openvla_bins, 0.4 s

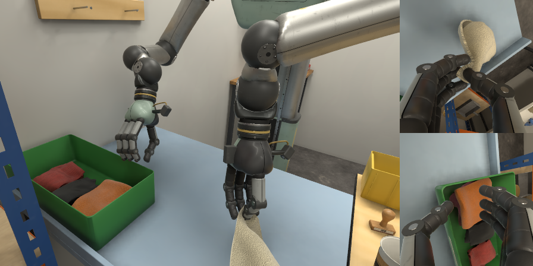R -162 59 649, -7 99 -13, -52 -15 -84, 40, tips 0 -30 145, 23 28 147, 0 28 146, -23 28 147. L 90 153 471, -5 99 16, 29 17 -94, 0, tips 0 4 142, 23 -4 144, 0 -13 147, -23 -4 144. Base. Camera 506, 5 -90 -44

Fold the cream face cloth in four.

139 126 138 121 131 104 81 128 128 128 128 128 128 128 128 128 128 128 128 121 93 133 113 169 150 0 128 127 128 128 128 128 128 128 128 128 128 128 128 128 128
